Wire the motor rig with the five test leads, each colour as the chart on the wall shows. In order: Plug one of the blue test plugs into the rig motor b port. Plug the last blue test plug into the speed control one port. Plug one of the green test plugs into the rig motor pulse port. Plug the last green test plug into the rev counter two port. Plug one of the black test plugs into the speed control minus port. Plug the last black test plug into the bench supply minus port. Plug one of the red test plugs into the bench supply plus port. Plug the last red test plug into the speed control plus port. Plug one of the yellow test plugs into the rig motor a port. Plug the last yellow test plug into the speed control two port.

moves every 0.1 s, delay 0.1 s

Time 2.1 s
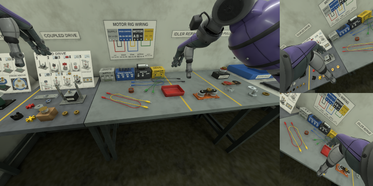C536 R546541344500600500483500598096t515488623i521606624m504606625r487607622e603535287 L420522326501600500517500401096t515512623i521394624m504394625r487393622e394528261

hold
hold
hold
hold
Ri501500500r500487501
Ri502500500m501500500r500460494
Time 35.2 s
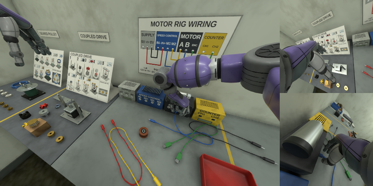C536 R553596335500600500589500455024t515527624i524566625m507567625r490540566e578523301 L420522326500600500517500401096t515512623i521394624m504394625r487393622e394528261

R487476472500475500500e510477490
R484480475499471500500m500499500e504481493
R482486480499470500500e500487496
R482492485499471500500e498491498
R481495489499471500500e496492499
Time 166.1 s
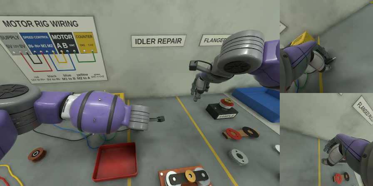C536 R562564329500600500534500594026t515526624i523567625m506567625r490540566e618522266 L498608322500600500525500403023t515472625i524434625m506434625r490459566e432540287

Li500505500m500505500
L499502501t500493500i500505500m500505500
Lt500492499i500505500m500505500
Lt500492499i500505500m500505500
Lt501491499i500506500m500506500
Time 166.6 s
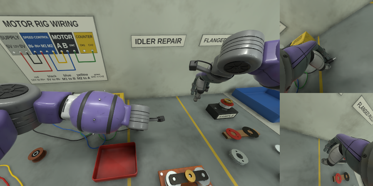C536 R562564329500600500534500594026t515526624i523567625m506567625r490540566e618522266 L498608322500600499525499403012t514468625i524441626m506441626r490459566e432540287

Lt501495498i499501499m500501499
Lt501491497i499503498m500502498r500500499
Lt501487496i498505498m500504497r500500497
Lt501485495i499506498m500505497
Lm500505498r500500497
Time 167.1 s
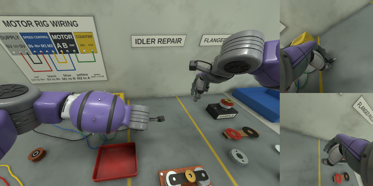C536 R562564329500600500534500594026t515526624i523567625m506567625r490540566e618522266 L498608322500600499525499403008t515466625i524443625m506444625r490459565e432540287

L499501500r500500497
L498499500t501487496
L497495500501499500500r500499497
L495486500501496500500t501490497r500499497
L492478499500492500500t501491498i499505498m500504498
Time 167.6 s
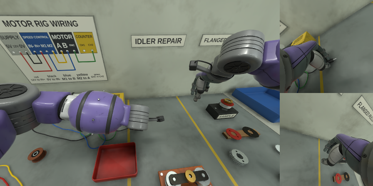C536 R562564329500600500534500594026t515526624i523567625m506567625r490540566e618522266 L497607322500600500526500403007t514465624i524443625m506443625r490459560e431539287

L483473497499484500500r500499498
L474473496500477500500r500499498e491485497
L467477496500473500500e490487496
L464484496500472500500t502489497m499505498e488486495
L461490495499472501500t502487496i498505499e488477494
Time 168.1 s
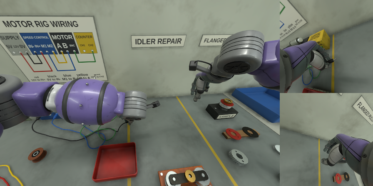C536 R562564329500600500534500594026t515526624i523567625m506567625r490540566e618522266 L486595321501600500556500417007t514466625i524443625m507443625r490457556e427534286

L460494495499472501500i498506498m499506497e489471493
L457497496500472501500e489476492
L456499496500473500500e485483490
L457499495499475500500m500505498e483487489
L457499495499477500500e481493488
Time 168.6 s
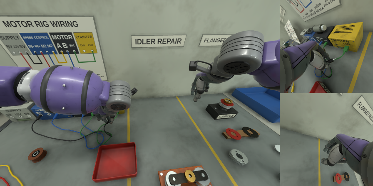C536 R562564329500600500534500594026t515526624i523567625m506567625r490540566e618522266 L464592318501600501590500456006t515465625i524443625m506444625r490457556e420522281

Re500500500 L457500496500479501500e478499486
L456500496500482501500t501488496i499506498r500499499e478501485
L457500495500486500500t501490497i499505498m500504498
L457499495500489500500
L457500495499491501500r500500501
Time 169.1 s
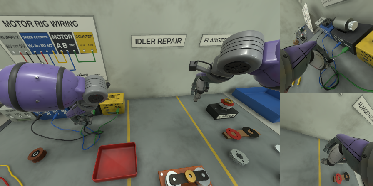C536 R562564329500600500534500594026t515526624i523567625m506567625r490540566e618522266 L440591316501600500600499492007t515465625i524442625m506444625r490457556e407520273

L457501495499492501500i499505499
L457501495500493500500e479501478
L457501495501494500500e481498477
L456501495500495501500
L456501494500495501500
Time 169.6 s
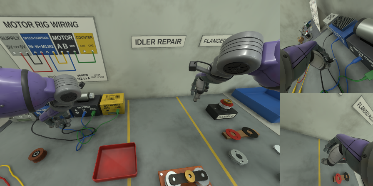C536 R562564329500600500534500594026t515526624i523567625m506567625r490540566e618522266 L417592313501600500600499507007t515465625i524442626m506444625r490457556e395521261

L457500495500496500500
L457501495500497500500
L456501494500497500500
L458501494
L456502494500498501500
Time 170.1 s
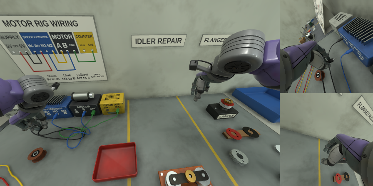C536 R562564329500600500534500594026t515526624i523567625m506567625r490540566e618522266 L393592310501600500599499514007t515465625i524442626m506444625r490457556e387524248

L457502494
L457502494
L456502493e494502484
L456502493t499490497i499506498m500502499e495501486
L458501493e496502488
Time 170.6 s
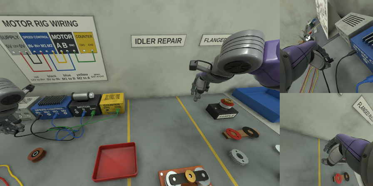C536 R562564329500600500534500594026t515526624i523567625m506567625r490540566e618522266 L369593307500600499599500516007t516465625i524442626m506445625r490457556e382527239

L465500492t498488496i499507497
L473499491501502500500t498487496m500502499r500500499
L494497494501504500500t501494498i500502499m500503499
L511496496500505501500i500502500
L512497498500504501500t500502502i501501501m500502501r500503510
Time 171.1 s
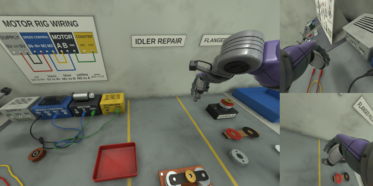C536 R562564329500600500534500594026t515526624i523567625m506567625r490540566e618522266 L354593303501600500599499513000t515456622i523447624m506446624r490457556e380528232

Lt500502502m500502501
Lt500500502i500503501m500503501
Lt501499500i499501500m500501500
Lt501496498i499502499m500502499
Lt500500499i500498499m500498499
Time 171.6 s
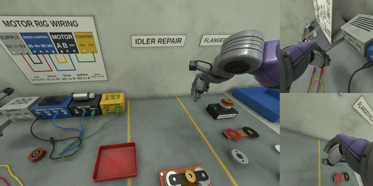C536 R562564329500600500534500594026t515526624i523567625m506567625r490540566e618522266 L357592302500600500600500510000t515458625i524448626m506448626r490460566e379528230

Lt500509500i501491500m500491500
Lt500514501i502486501m500486501
Lt500513501i500488501m500488501
Li499494500m500494500
Lt500503500
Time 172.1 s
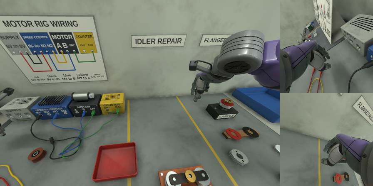C536 R562564329500600500534500594026t515526624i523567625m506567625r490540566e618522266 L357592302500600500600500510019t515470625i525436626m506436626r490460566e379528231

hold
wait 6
Lt500501500i500498501
Lt499510501i499488502m499508494
Lt500523502i497474502m499521476
Lt500533499i493467498m500522459
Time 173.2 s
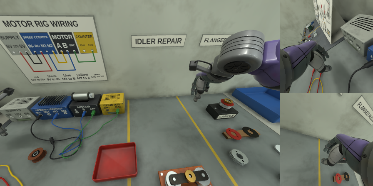C536 R562564329500600500534500594026t515526624i523567625m506567625r490540566e618522266 L357592302500600500600500510030t515478625i523426627m506440621r490460566e379528231

Lt501530497i493474496m501511464
Li495486496m501501477
Lt500508498m500500489
hold
Lm500500497
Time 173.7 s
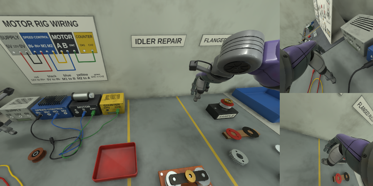C536 R562564329500600500534500594026t515526624i523567625m506567625r490540566e618522266 L357592302500600500600500510070t515512623i515397625m506457576r490460566e379528231

hold
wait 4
L511495501500494500500t500490502i500506501
L524491502500488500500t500485502i500511501
L533492503500484500500t500486499i500510500
L536496503499481500500t500490495i500506498e509492524
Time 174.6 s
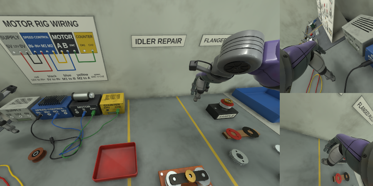C536 R562564329500600500534500594026t515526624i523567625m506567625r490540566e618522266 L362590303500600500598500518058t515503625i515404627m506456574r490460566e380527233

L538499503499481499500t500491489i500507490e511493529
L540500504500481499500t500489484i500511483e512494528
L539503503500481500500t501490487i501510484e512499527
L539503503499481500500t501488492i501510491e513502527
L538505503499481499500t501490497i501510497e514503526
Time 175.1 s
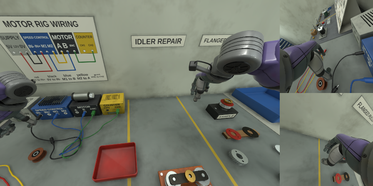C536 R562564329500600500534500594026t515526624i523567625m506567625r490540566e618522266 L382590305500600501586500551031t516485609i516421610m506456574r490460566e386525247

L535506503500482499500t500495499i500505500e513499524
L527508502500486500500t500499500i501505500e512497519
L517508502500491500500i500504500e509498513
L509505501500494499500
L504503500t500497500i500502500
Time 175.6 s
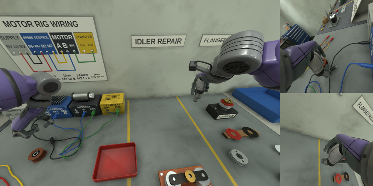C536 R562564329500600500534500594026t515526624i523567625m506567625r490540566e618522266 L399593306500600500568500573017t517477607i517432608m506456574r490460566e392524258

L502502500500499500500t500499500
Lt500497499i500503499m500500499r500500499
Lt500499500i500501500m500501500r501500500
Lt500498499i500502499m500500499
Lt501499500i500499500m500500501r500500501
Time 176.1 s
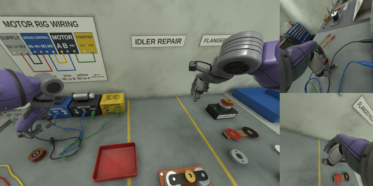C536 R562564329500600500534500594026t515526624i523567625m506567625r490540566e618522266 L400594306500600500566500575012t517473606i518435607m506457573r490460566e393525259

hold
L499502501t501498501i500501501
L494512504t500499500i500501500
L490523507t500496499i501504499m500500498r500500498
L490530507t500500499i500501500m500499500r500501500
L492532505t500498499i500502499m500500499r500500499
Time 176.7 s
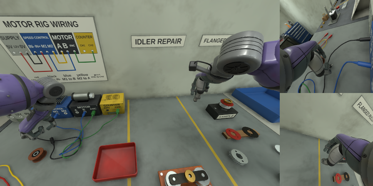C536 R562564329500600500534500594026t515526624i523567625m506567625r490540566e618522266 L397601308500600500566500575009t518471606i518436607m506457573r490460565e394528260

L495527503t500500501i500500501m500500501r500500501
L499521501t500499500i500502500
L504512498t500500501i500500501
L507505494i500499500
L508502492e498495497
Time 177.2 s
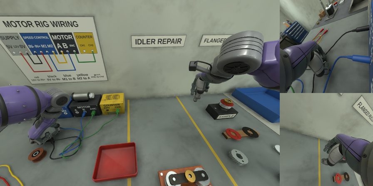C536 R562564329500600500534500594026t515526624i523567625m506567625r490540566e618522266 L396612308500600500566500575008t518470606i518437608m506457574r490460566e395534263

L509500492e498495497
L508500493i499499500
L507501494
L505501496
L503501498
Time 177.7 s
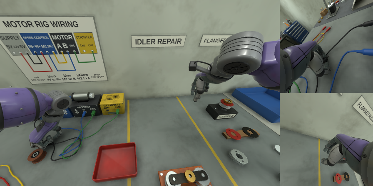C536 R562564329500600500534500594026t515526624i523567625m506567625r490540566e618522266 L400613304500600500566500575008t517470607i518436607m506457574r490460566e394533262

L501501499
hold
Li500500501
hold
Lt500497500i500502501
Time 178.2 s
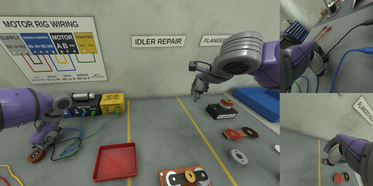C536 R562564329500600500534500594026t515526624i523567625m506567625r490540566e618522266 L401613304500600500566500575008t517470607i518436608m506457574r490460566e394533262

Lt500495500i500505500
Li500505500
Li501505500
Lt500501500i500501500
Lt500500498i500503498m500500499
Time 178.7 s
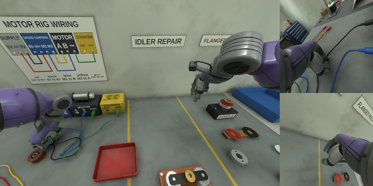C536 R562564329500600500534500594026t515526624i523567625m506567625r490540566e618522266 L401613304500600500566500575002t517466607i518440608m506457574r490460566e394533262

Lt501497497i501506497m500500497r500500497
Lt500494497i501507497
Lm500500497r500500497
Lt500494498m500500497r500500497
Li501505498m500500497
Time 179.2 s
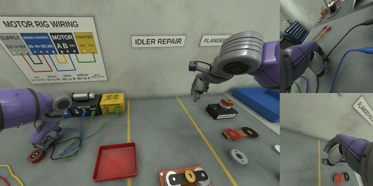C536 R562564329500600500534500594026t515526624i523567625m506567625r490540566e618522266 L401613304500600500566500575001t517466606i519443607m506457570r490460563e394533262

Lm500500497r500500497
Li501506498m500500497r500499497
hold
Lt501494497m500500497r500499498
L500500500t501492496i501507496r500499498
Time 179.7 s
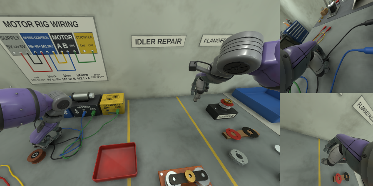C536 R562564329500600500534500594026t515526624i523567625m506567625r490540566e618522266 L401613304500600500566500575001t517466606i519443607m506457566r490459558e394533262

L500499500t501487494i502511494m500499498
L500497500t502486493i503513493r500499499
L499496501m500499499
L497494503
L492490508500501500500
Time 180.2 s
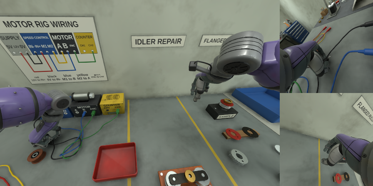C536 R562564329500600500534500594026t515526624i523567625m506567625r490540566e618522266 L400611304500600500566500575001t518465606i519444607m506455563r490457556e394533261

L488486512
L483485513500502500500
L479485511500502500500
L476485508500502500500
L475487505500503500500
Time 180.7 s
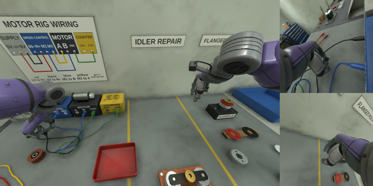C536 R562564329500600500534500594026t515526624i523567625m506567625r490540566e618522266 L392604310501600500568500573001t518465606i519444607m506455563r490457556e394530262

L474488503500503500500
L475489502500503501500
L480492501500503501500e498494497
L486495500500502500500
L491497500501501500500
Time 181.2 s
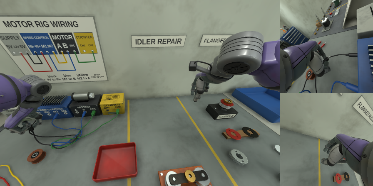C536 R562564329500600500534500594026t515526624i523567625m506567625r490540566e618522266 L380598312500600499572500570001t518465606i519444607m506455563r490457556e393528259

L495499500
hold
L500500500
L500500500
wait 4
L488500499499502500500
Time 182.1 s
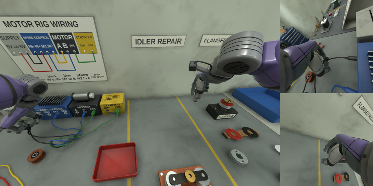C536 R562564329500600500534500594026t515526624i523567625m506567625r490540566e618522266 L378598312500600500572500569001t518465606i519444607m506455563r490457556e392527258

L476500497499503500500
L471501496500503500500
L471501496501503500500
L471501496501503500500
L471501496500503500500
